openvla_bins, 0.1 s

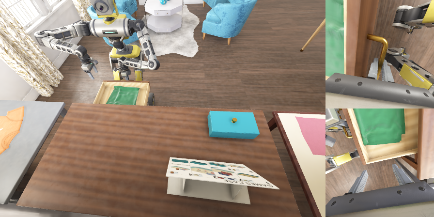R -549 -272 1162, 6 57 82, -9 82 -57, 70. L -333 -266 1392, 5 68 73, 9 -73 68, 11. Base. Camera 1674, -6 -57 -82

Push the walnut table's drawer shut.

128 128 128 128 128 128 163 127 133 125 124 128 129 0 128 128 128
